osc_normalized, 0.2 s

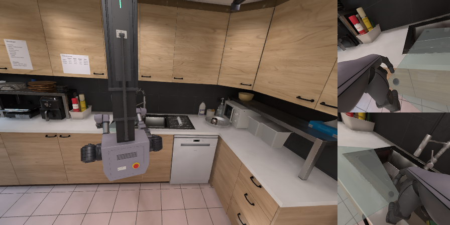R 765 -183 77, -4 25 -97, 100 5 -2, 29, tips 13 17 109, 24 78 111, 5 44 63, -12 43 56, -28 40 51. L 676 172 77, 5 -25 -97, -95 -31 3, 28, tips 11 -18 108, 24 -76 110, 5 -45 64, -12 -42 57, -28 -40 52. Base. Camera -840 56 825, 87 -36 -34, -36 -93 7

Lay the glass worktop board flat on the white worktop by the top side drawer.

[0.000, 0.000, 0.000, 0.000, 0.000, 0.000, 0.70, 0.003, -0.007, 0.003, 0.000, 0.000, 0.000, 0.000, 0.000, 0.000, 0.000, 0.000, 0.000, 0.000, 0.000, 0.000, 0.000, 0.000, 0.000, 0.000, 0.000, 0.000, 0.72, 0.000, 0.026, 0.005, 0.003, -0.025, 0.006, 0.000, 0.000, 0.000, 0.000, 0.000, 0.000, 0.000, 0.000, 0.000, -0.350, 0.111, -0.100]
